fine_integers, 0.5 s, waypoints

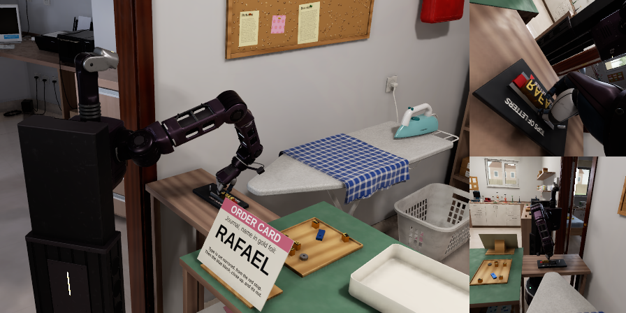R 349 -358 887, 15 22 -96, -79 61 2, 11, tips 12 23 104, 13 56 105, 6 37 53, -9 35 47, -18 35 43. Base. Camera -1348 -766 1805, 89 20 -40, 23 -97 3
34881,-35761,88748,-12826,26032,1946,1138,1175,2265,10411,1284,5585,10524,551,3741,5282,-881,3531,4714,-1827,3503,4309,0,0,0

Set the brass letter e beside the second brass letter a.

34868,-35730,90268,-12827,26028,1947,1887,1279,1755,10410,1282,6104,10475,551,3698,5946,-875,3415,5433,-1850,3405,4681,8,-7,2
